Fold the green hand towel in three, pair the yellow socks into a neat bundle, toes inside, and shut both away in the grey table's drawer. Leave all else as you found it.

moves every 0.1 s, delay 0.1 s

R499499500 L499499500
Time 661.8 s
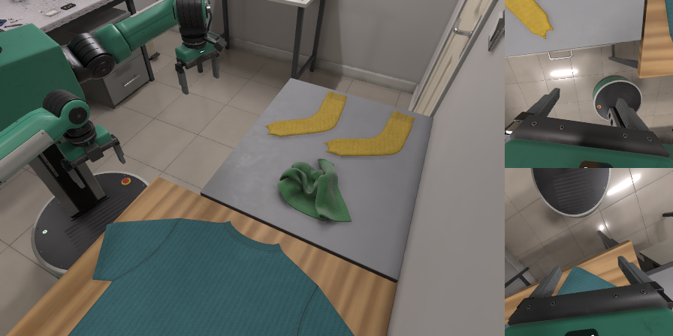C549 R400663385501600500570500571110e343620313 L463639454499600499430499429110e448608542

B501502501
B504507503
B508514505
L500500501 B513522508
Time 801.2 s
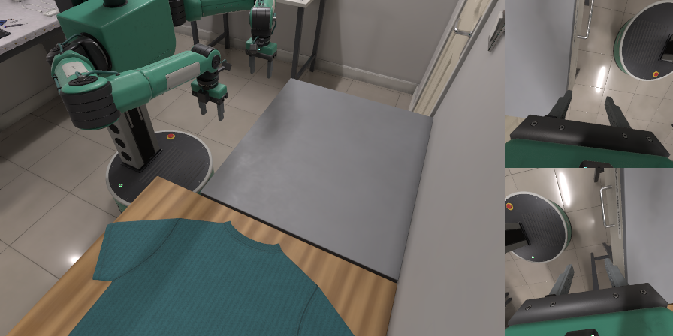C549 R467674460501600500588499453060e413604387 L511672522500600500412500547064e513630613

R499499500
hold
hold
hold
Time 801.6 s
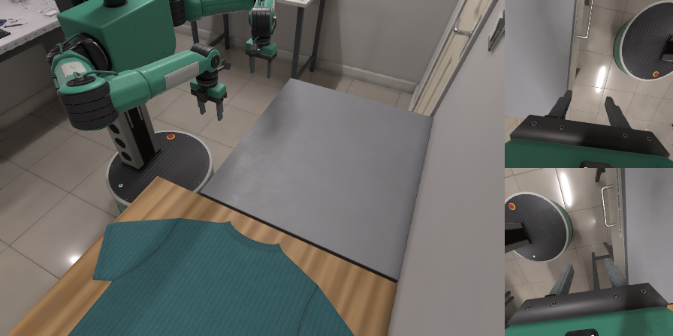C549 R466674460500600500588500453060e413604386 L511672522500600500412500547064e513630613

hold
hold
hold
hold
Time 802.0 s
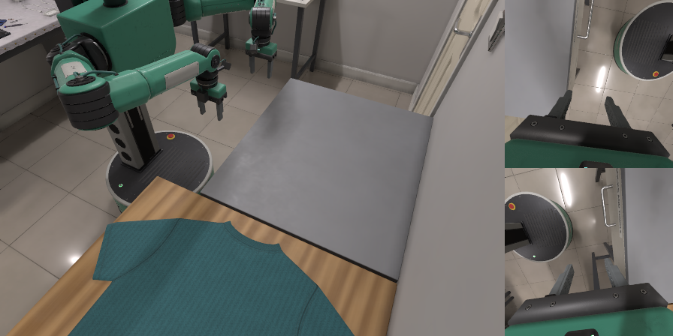C549 R466674460500600500588500453060e413604386 L511672522500600500412500547064e513630613

hold
hold
hold
hold
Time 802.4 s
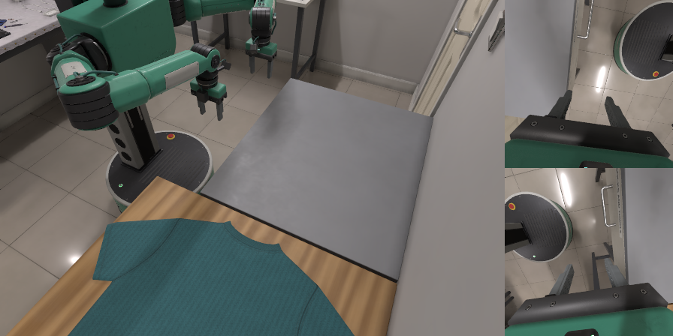C549 R466674460500600500588500453060e413604386 L511672522500600500412500547064e513630613

done
